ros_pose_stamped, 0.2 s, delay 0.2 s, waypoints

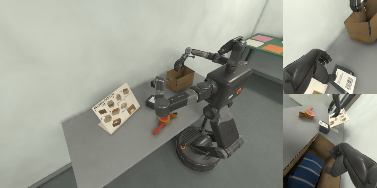R 532 -83 1013, 0 4 -100, 4 100 4, 37, tips 15 21 124, 21 73 125, 4 73 125, -13 73 122, -28 75 109. L 420 318 1023, 9 -4 -99, -93 35 -10, 45, tips 15 -17 124, 21 -77 125, 4 -77 125, -13 -78 122, -27 -79 109. Base. Camera -385 930 1876, 65 -35 -67, -54 -84 -8
right_pose: {position: {x: 0.5315, y: -0.0830, z: 1.0126}, orientation: {x: 0.019, y: 1.000, z: 0.021, w: 0.001}}
right_gripper: {position: 0.0368}
right_thumb: {thumb_x: 0.0148, thumb_y: 0.0209, thumb_z: 0.1241}
right_index: {index_x: 0.0210, index_y: 0.0726, index_z: 0.1252}
right_middle: {middle_x: 0.0036, middle_y: 0.0730, middle_z: 0.1249}
right_ring: {ring_x: -0.0129, ring_y: 0.0734, ring_z: 0.1217}
right_little: {little_x: -0.0277, little_y: 0.0754, little_z: 0.1093}
left_pose: {position: {x: 0.4197, y: 0.3175, z: 1.0233}, orientation: {x: -0.567, y: 0.822, z: -0.043, w: 0.027}}
left_gripper: {position: 0.0455}
left_thumb: {thumb_x: 0.0148, thumb_y: -0.0165, thumb_z: 0.1242}
left_index: {index_x: 0.0213, index_y: -0.0769, index_z: 0.1251}
left_middle: {middle_x: 0.0038, middle_y: -0.0771, middle_z: 0.1252}
left_ring: {ring_x: -0.0127, ring_y: -0.0779, ring_z: 0.1217}
left_little: {little_x: -0.0273, little_y: -0.0793, little_z: 0.1093}
base: {forward: 0.0000, left: 0.0000, turn_left: 0.000}

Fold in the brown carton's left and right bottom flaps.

right_pose: {position: {x: 0.5441, y: -0.1338, z: 1.0466}, orientation: {x: 0.019, y: 0.999, z: 0.050, w: 0.000}}
right_gripper: {position: 0.0502}
right_thumb: {thumb_x: 0.0148, thumb_y: 0.0139, thumb_z: 0.1241}
right_index: {index_x: 0.0210, index_y: 0.0796, index_z: 0.1252}
right_middle: {middle_x: 0.0036, middle_y: 0.0790, middle_z: 0.1249}
right_ring: {ring_x: -0.0129, ring_y: 0.0804, ring_z: 0.1217}
right_little: {little_x: -0.0277, little_y: 0.0814, little_z: 0.1093}
left_pose: {position: {x: 0.4202, y: 0.3180, z: 1.0231}, orientation: {x: -0.568, y: 0.822, z: -0.044, w: 0.027}}
left_gripper: {position: 0.0461}
left_thumb: {thumb_x: 0.0156, thumb_y: -0.0172, thumb_z: 0.1242}
left_index: {index_x: 0.0213, index_y: -0.0773, index_z: 0.1250}
left_middle: {middle_x: 0.0038, middle_y: -0.0770, middle_z: 0.1252}
left_ring: {ring_x: -0.0128, ring_y: -0.0777, ring_z: 0.1217}
left_little: {little_x: -0.0272, little_y: -0.0791, little_z: 0.1093}
base: {forward: -0.0001, left: 0.0008, turn_left: 0.000}
